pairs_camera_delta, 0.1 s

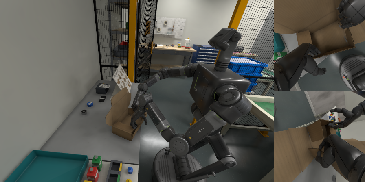R -27 174 1058, -51 77 39, 9 50 -86, 0, tips 17 36 106, 19 50 107, 7 45 63, -10 43 56, -22 42 51. L 28 238 876, 35 85 40, 92 -23 -31, 61, tips 15 -9 124, 21 -84 126, 4 -85 125, -12 -88 121, -27 -87 110. Base. Camera 1523, 5 -87 -49

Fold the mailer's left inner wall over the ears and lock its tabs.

R: position x=+0 y=+2 z=+1 rotation rx=+0.0 ry=-0.1 rz=-0.2 grip=+1 thumb thumb_x=+0 thumb_y=+13 thumb_z=-6 index index_x=+4 index_y=-16 index_z=-14 middle middle_x=+0 middle_y=-1 middle_z=+1 ring ring_x=+0 ring_y=+0 ring_z=+0 little little_x=+1 little_y=-1 little_z=+1 | L: position x=-10 y=+2 z=-10 rotation rx=+0.0 ry=+0.0 rz=-0.1 grip=-1 thumb thumb_x=+0 thumb_y=+0 thumb_z=+0 index index_x=+0 index_y=+0 index_z=+0 middle middle_x=+0 middle_y=-1 middle_z=+0 ring ring_x=+0 ring_y=+2 ring_z=+1 little little_x=+0 little_y=+0 little_z=+0 | base forward=+0 left=+0 turn_left=+0.0
